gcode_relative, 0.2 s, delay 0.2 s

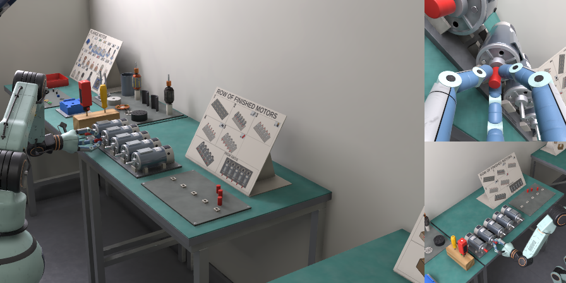R 451 486 844, 99 -2 -14, 5 -87 49, 11, tips 0 -13 147, 11 7 146, -13 7 147. Base. Camera -421 -1660 1722, 52 78 -36, 83 -55 0

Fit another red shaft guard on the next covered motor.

G91 G1 X0.0 Y0.0 Z0.0 A0.0 B0.0 C0.0 S28.9
M100 (thumb) 0.0 -5.8 0.0
M100 (index) 3.9 2.1 0.0
M100 (middle) -4.1 2.1 0.0
